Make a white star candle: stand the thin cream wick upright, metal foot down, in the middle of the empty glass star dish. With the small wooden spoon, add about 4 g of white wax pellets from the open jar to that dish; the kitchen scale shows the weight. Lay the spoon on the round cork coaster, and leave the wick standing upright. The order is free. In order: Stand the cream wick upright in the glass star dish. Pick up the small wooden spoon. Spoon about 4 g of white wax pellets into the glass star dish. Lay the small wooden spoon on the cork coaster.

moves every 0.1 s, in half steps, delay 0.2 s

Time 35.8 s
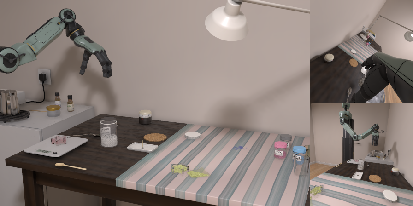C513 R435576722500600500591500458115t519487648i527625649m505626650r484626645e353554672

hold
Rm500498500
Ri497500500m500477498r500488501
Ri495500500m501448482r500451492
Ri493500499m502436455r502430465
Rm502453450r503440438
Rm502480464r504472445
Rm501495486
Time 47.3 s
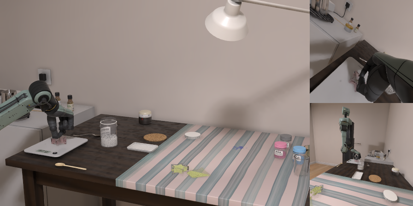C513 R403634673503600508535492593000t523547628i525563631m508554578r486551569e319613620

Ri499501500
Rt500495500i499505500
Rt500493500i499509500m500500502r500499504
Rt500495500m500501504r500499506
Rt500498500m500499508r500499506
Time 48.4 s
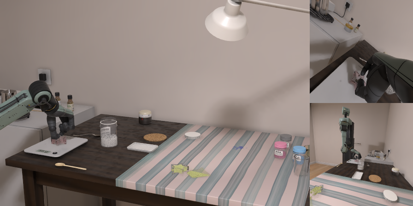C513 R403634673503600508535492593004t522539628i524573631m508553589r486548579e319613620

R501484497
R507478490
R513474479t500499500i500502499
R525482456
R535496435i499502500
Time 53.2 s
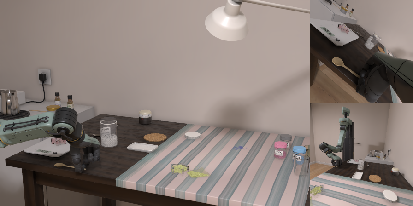C513 R436645613502600505533495594000t523544628i526565630m508552586r486548576e348603603

hold
hold
R500498500m500501500
R500494500
R500490500
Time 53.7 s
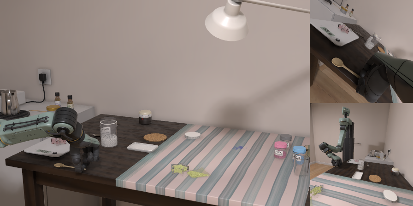C513 R436645613502600505533495594000t522544628i525565631m508552581r486549572e348603603

R500486500
R500480500m500500499
R500474500r500501499
R500476500
R500484500
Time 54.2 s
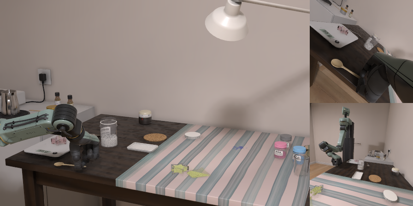C513 R436642613502600505533495594000t522544628i525565631m508553581r486549572e348603603

R500490500m500500499
hold
hold
Rr500500499
hold
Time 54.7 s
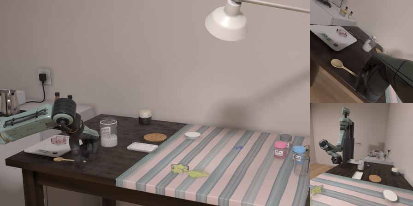C513 R436638613502600505533495594000t522544628i525565631m508553580r486550571e349602603

hold
R502484505499502498500
R505466511496504495500
R508444518494508492500
R509424526493512490500
R512410532493514488500
R513406534492514486500
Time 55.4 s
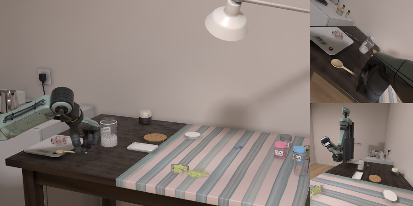C513 R437629616507600502538496593000t522544628i525565631m508553580r486550570e349602604

R514406531492516486500
R514408533492516486500
R515414535491516484500
R516428537489516485500
R518452542485518485500
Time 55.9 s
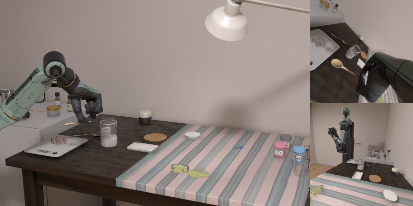C513 R442603625520598491551497586000t522544628i525565631m508553580r486550570e353601609

R521474548482520484500
R523490551480522485500
R523498553479522483500
R523500553478522484500
R523502551478522484500
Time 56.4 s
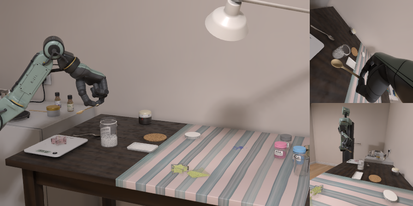C513 R448593636530591471567502575000t522544628i525565631m508553580r486550570e355600620

R523502553478522484500
R523502553478524484500
R525502552477524482500
R525502552477522482500
R525502552478520484500
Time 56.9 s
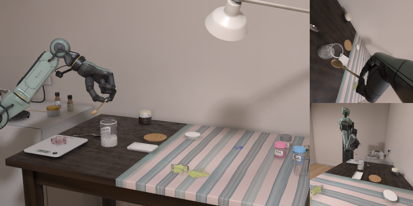C513 R455592650533578446582504557000t522544628i525565631m508553580r486550570e353599635

R523502547480518485500
R517502534486514489500
R510502522490508493500
R505502511
R503502501497500499500
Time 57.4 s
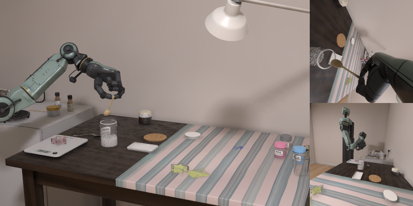C513 R460591661531563429591501541000t522544628i525565631m508553580r486550570e353595647

Rt502503499i500497499
R500500500
hold
hold
R494516507495494498500
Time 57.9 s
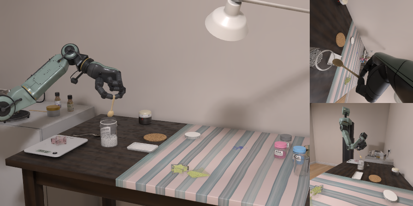C513 R461591662531561427591501540000t523544629i525565631m508553579r486550570e353595648

R489534516488490497500
R486544523479494492500
R484548529474498485500
R485550526473498483500
R487548521479498487500
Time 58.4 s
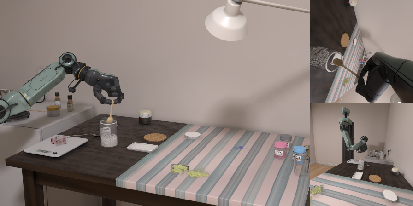C513 R459598665537551422590502544000t523544629i525565631m508553579r486550570e348598648

R491538515489498494500
R493528510498500501500
R496522506506500504500
R498522505513500505500
R500520500519500509500
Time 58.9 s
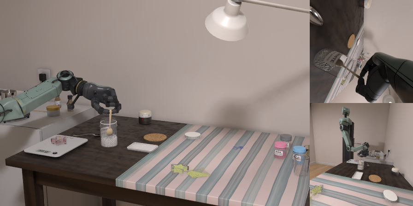C513 R456609670540539417590501544000t523544629i525565631m508553579r486550570e342601649

R501516497523500512500
R502510495523500512500
R503502497521500513500
R504496494521500513500t500505498i501496498
R505494491520500511500m500501499r500501499
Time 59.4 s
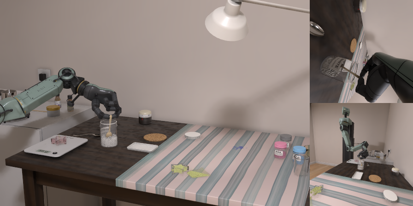C513 R456614670536557426589502545000t524544629i525565631m508553579r486550570e343601647

R504492489517500510500m500501498r500501498
R506488489514500507500
R506486489512500508500m500500498
R506488489512500508500
R508490488515502509500
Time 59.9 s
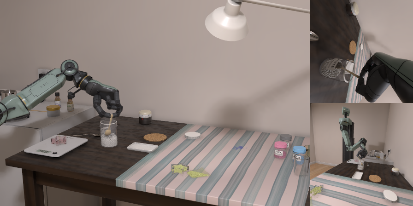C513 R457612668530571436589502545000t523544629i525565631m508554578r486551569e347600645

R507490486517502508500
R507490486517500508500
R509494485517500510500
R511494484520500511500
R508496483521500513500
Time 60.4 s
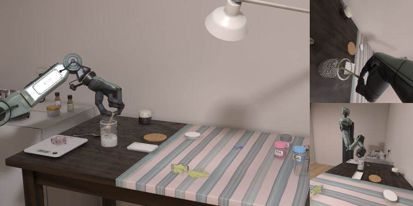C513 R459610665524582447589503545000t523544629i525565631m508554577r486551568e351598642

R510498483523500514500
R510500483525500513500
R511502480525500513500
R511504480526500515500
R510508483527500517500
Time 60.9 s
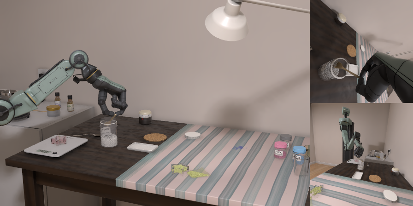C513 R461610661514593466588504546000t523544629i525565631m508554577r486551568e358596637

R508512483530500518500
R507514486531500517500
R507514486531500517500
R507514486531500517500
R507510486529502516500
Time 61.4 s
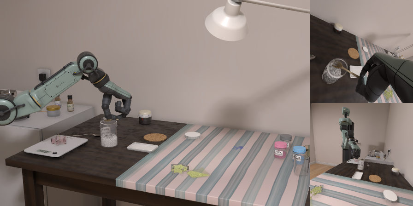C513 R463613658498600493588505548000t523544629i525565631m508554577r486551568e364593629

R508498488520502511500
R504488489513500505500
R487486490
R470488491
R444484487
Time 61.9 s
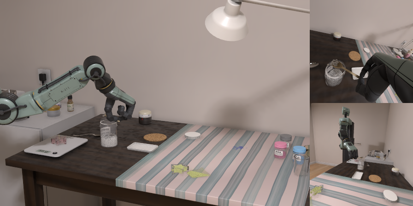C513 R464613655487598512587505549000t523544629i525565631m508554577r486551568e368590622

R422480482501500502500
R410484478
R405492478
R408508479
R413528481
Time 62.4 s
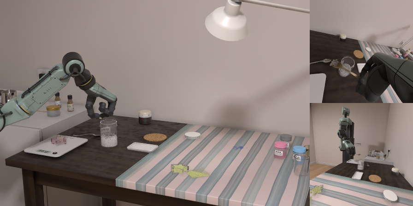C513 R445609651488598513588504548000t523544629i525565631m508554577r486551568e358598620

R425550483
R436568484
R446574487
R455568491
R472550495
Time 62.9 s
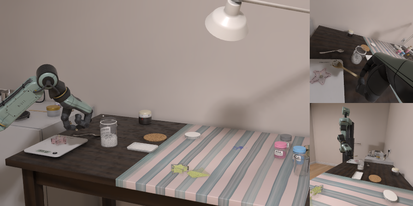C513 R424621646487598513587505548000t523544629i525565631m508554577r486551568e336609617

R488528497
R495514498
hold
hold
hold
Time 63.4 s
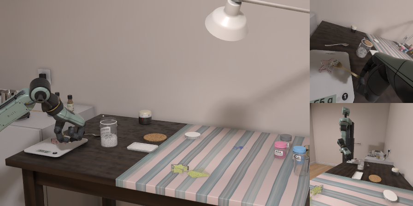C513 R418631645487598513587505549000t523544629i525565631m508554577r486551568e325612617

hold
hold
hold
hold
R500500500497500499500
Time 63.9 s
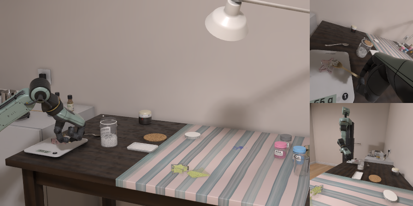C513 R418631645487598513587505549000t523544629i525565631m508554577r486551568e324612617

R498500501493500494500
R497498503491500489500
R496492506484498483500
R494486507476498480500
R493480510472500482500
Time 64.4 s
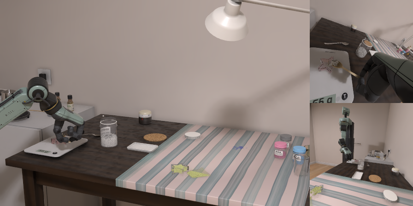C513 R418630645493599507587503548000t523544629i525565631m508554577r486551568e322612617

R494474511470500482500
R493474514470500482500
R493474514471500484500
R491474515471500484500
R490474517470500482500
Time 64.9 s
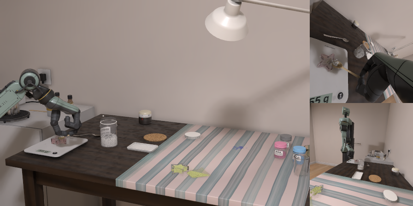C513 R417624647510597480588501548000t523544629i525565631m508554577r486551568e317613620

R489476520469500483500
R489476520469500485500
R490478522471498484500
R488478523471498484500
R486480523471500484500
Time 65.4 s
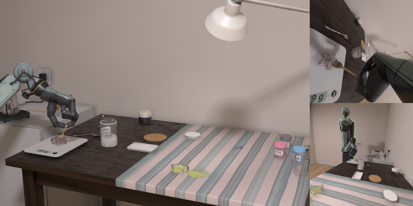C513 R415616651525585453588500548000t523544629i525565631m508554577r486551568e315613623

R484482524471500484500
R485486526469500485500
R485488526471500484500
R485488526471500484500
R485488526471500484500
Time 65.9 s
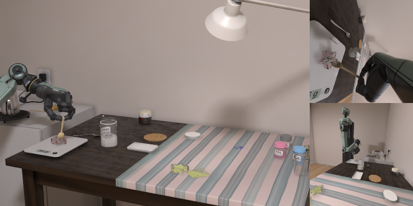C513 R411610657537564432588500548000t523544629i525565631m508554577r486551568e313613625

R488492523477500488500t499505497i501495497m500501499r500501499
R492496517485500491500
R498494505494500496500
R502492495503500503500
R507488486512500508500
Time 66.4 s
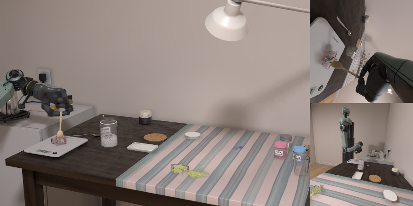C513 R408607662544544421588500548000t523544629i525565631m508555576r486552568e311613628

R512482482517500510500
R518478477521500513500
R526472475523500512500
R538458483517500510500
R552446495512500508500
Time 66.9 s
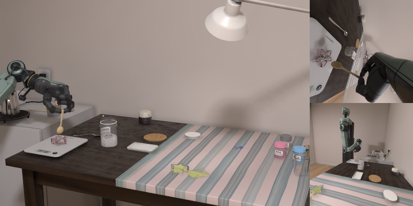C513 R412603657539558429588500548000t523544629i525565631m508555576r486552567e314613629

R565442504508500503500
R571446508505500502500
R578460509505500502500
R585478511505500502500
R592494510505500502500
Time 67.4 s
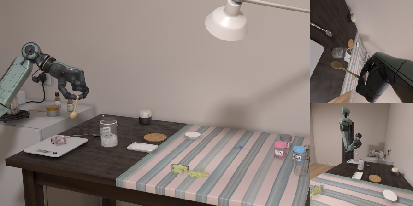C513 R428590657536567435588501548000t523544629i525565631m508555576r486552567e331608639

R594504511507500501500
R590512511507498501500
R581516510507498501500
R560514507
R537510504504498498500
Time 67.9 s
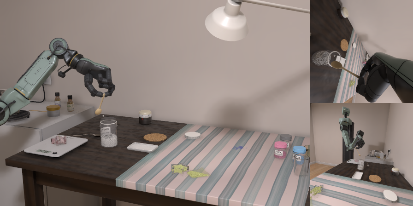C513 R453590660533571438588501548000t523544629i525565631m508555576r486552567e350598644

R517508504502498499500
hold
hold
hold
R496518511493494488500
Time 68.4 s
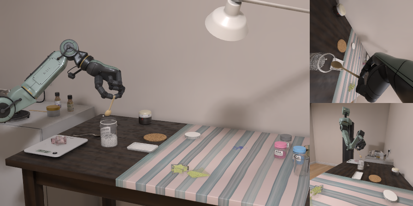C513 R461592661533572439588501548000t523544629i525565631m508555576r486552567e355595645

R491536519482492479500
R485546526473494479500
R484548529470496481500
R485552526473498483500
R487550521479500487500
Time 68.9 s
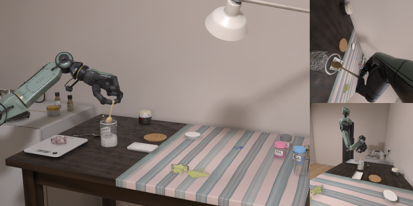C513 R459599665544558431585497552000t523544629i525565631m508555576r486552567e346600644

R489540516489500494500
R493530510
R496526506503500503500
R498522505508500503500
R499518503511498506500
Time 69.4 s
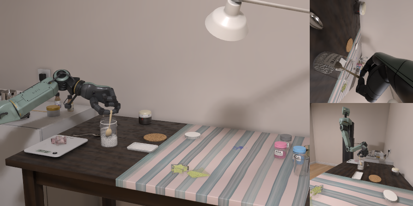C513 R457609670548545425585497552000t523544629i525565631m508555576r486552567e339603644

R498516501512498508500
R499508498514500507500
R502502495517500508500
R504498494518500512500
R505494491518500512500
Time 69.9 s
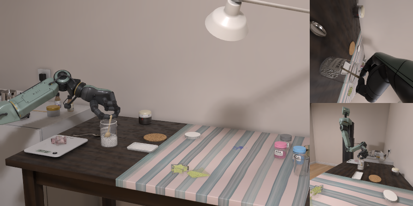C513 R456614670545556431585496553000t523544629i525565631m508555576r486552567e339604643

R506490489517500510500
R506488489515500509500
R508486488512502508500
R508488488514502507500
R508488488515500509500
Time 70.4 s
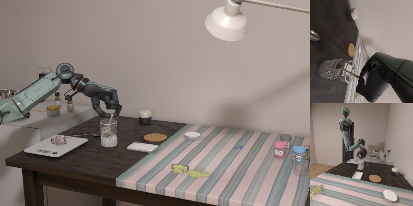C513 R458612668540570441585496552000t523544629i525565631m508555576r486552567e343603642

R507488486517500508500
R508490483517500510500
R506494484518500512500
R509494485520500511500
R510496483523500512500
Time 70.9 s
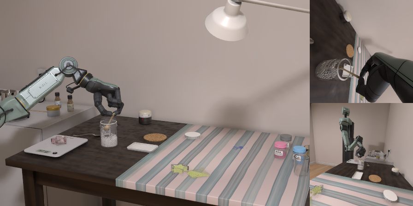C513 R459610665533581452586496551000t523544629i525565631m508555576r486552567e347601639

R510498483523500512500
R510500483523500514500
R510504483526500515500
R511504480526500515500
R511508480527500517500
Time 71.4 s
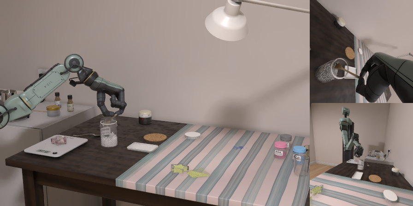C513 R462610661522593471586495550000t523544629i525565631m508555576r486552567e353599635

R510510483529500516500
R507514486531502515500
R506516489531502517500
R506514489531500517500
R507510486529500516500
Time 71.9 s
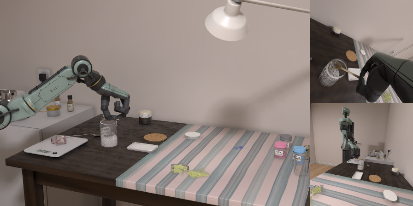C513 R463613658507600497587495548000t523544629i525565631m508555576r486552567e359597627

R507498486521500513500
R503488488512500508500
R489486490505500502500
R470488491
R444484487
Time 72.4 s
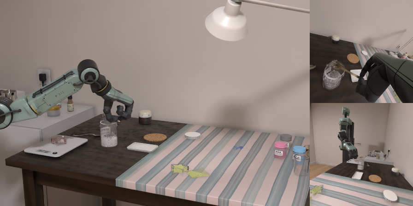C513 R464613656496598517588495548000t523544629i525565631m508555576r486552567e364594621

R422480482
R410484478
R405492478
R408508479
R412526480
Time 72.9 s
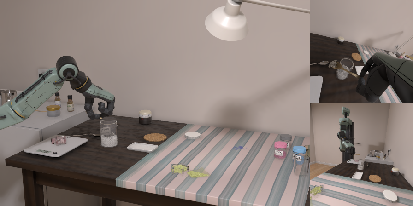C513 R445609651497598517588494547000t523544629i525565631m508555576r486552567e352601619

R425550483
R434568485
R446574487
R456570489
R472550495
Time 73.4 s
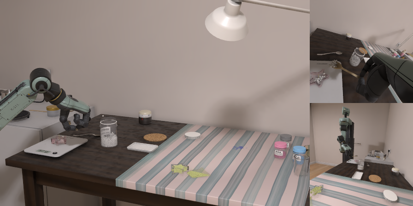C513 R424621646497598517588495547000t523544629i525565631m508555576r486552567e330611617

R486528498
R495512498
R499506498
R500502500
hold
